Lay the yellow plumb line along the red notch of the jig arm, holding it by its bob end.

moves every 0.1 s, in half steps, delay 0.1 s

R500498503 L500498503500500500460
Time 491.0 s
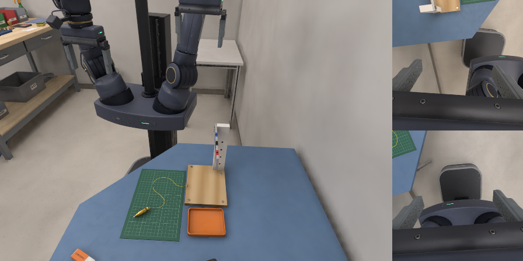C536 R419565426500600500403500523110e379511494 L502542426500600500403500523110e502510499

L490508488498504501460
L478522464497508503460
R498500501 L468540440496512501460
L462552427494516502460
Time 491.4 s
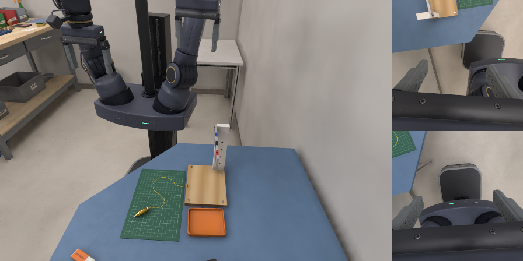C536 R419565426500600500403500523110e379511494 L499546420499600499404499527084e505510497

L457560421495518504461
L456564422494516505500
L457568424493516504500
L460568427493518504500
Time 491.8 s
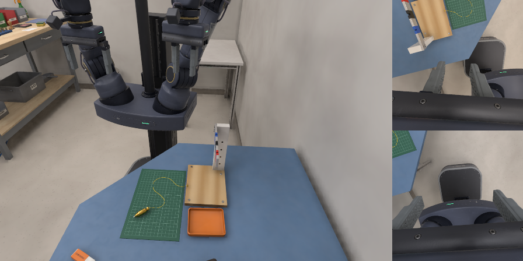C536 R419565426500600500403500523110e379511494 L491559404496600496408498538038e516514481

L458572425493518504500
L460574427493518504500
L461576431493518504500e518544419
L463578431493518504500
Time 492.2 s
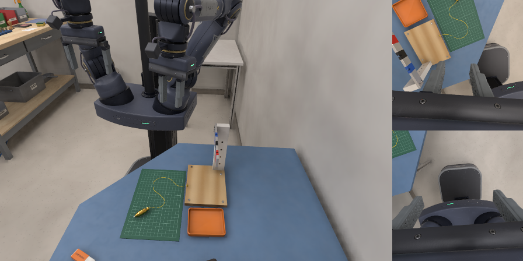C536 R419565426500600500403500523110e379511494 L483575388493600493414498550038e522521464

L463578431493518504500
L463582431493518504500
L466582437493518504500
L466586440493518504500
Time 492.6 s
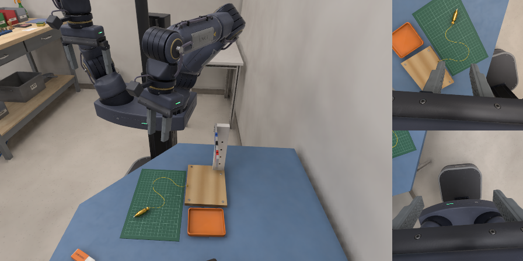C536 R419565426500600500403500523110e379511494 L475592373490599490421498561038e523531447

L468586443493516504500
L469592445493518504500e495562439
L472592451493518504500e497564443
L474594457493516504500
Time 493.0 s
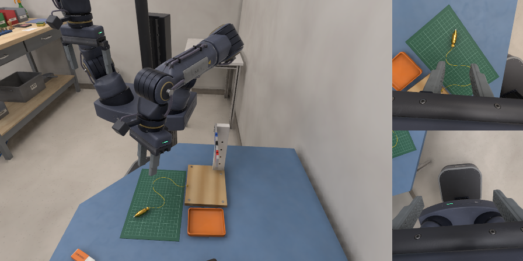C536 R419565426500600500403500523110e379511494 L468611361485598487430499571038e522543434

L480586467493514504500
L486572480494512502500
L494548490496508501500
L497522497498504501500
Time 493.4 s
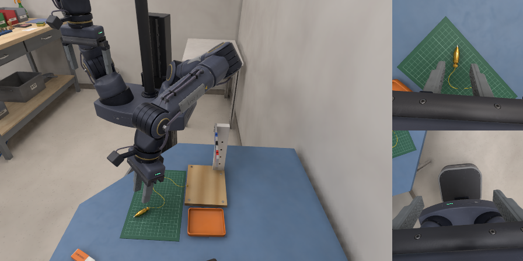C536 R419565426500600500403500523110e379511494 L464628355482597485437500578038e521553426

hold
hold
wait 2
L498496504
hold
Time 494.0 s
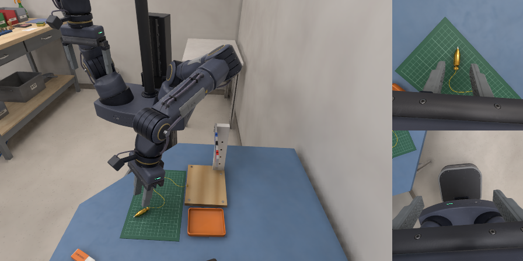C536 R419565426500600500403500523110e379511494 L464629354481597485438500578038e521555425

L498496504
hold
hold
L498502501498500501500
L496520498492500509500
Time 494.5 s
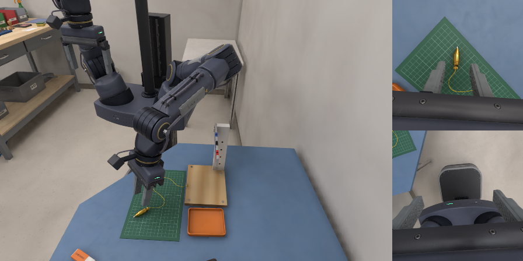C536 R419565426500600500403500523110e379511494 L464629355481597485438500578038e521555425

L495540494486500517500
L495550494483500520500e542536507
L493550495481500521500e541538505
L493542498487500516500
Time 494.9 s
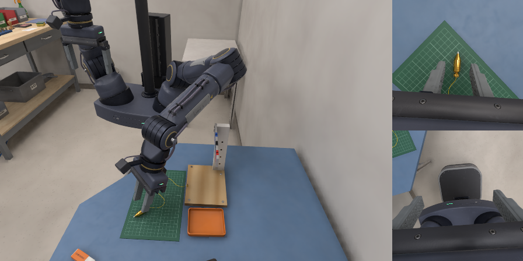C536 R419565426500600500403500523110e379511494 L463635354474594479438500578038e526559426

L496530498494500508500
L497514500
hold
hold
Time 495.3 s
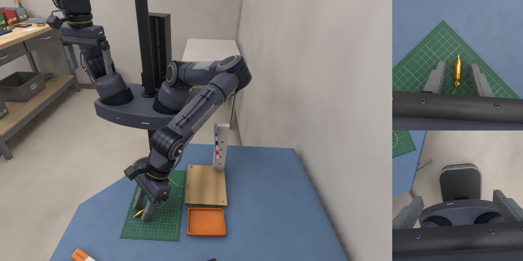C536 R419565426500600500403500523110e379511494 L462643353465589472438500578038e530563426

L498498504498500501462
hold
hold
hold
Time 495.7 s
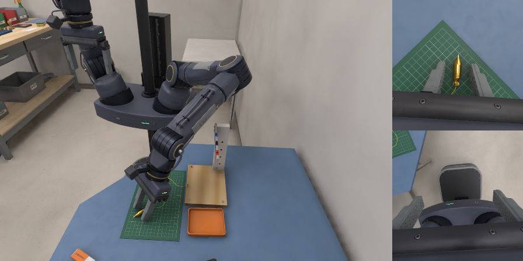C536 R419565426500600500403500523110e379511494 L462643353464589472438500578038e530563426

hold
hold
L498498501
hold
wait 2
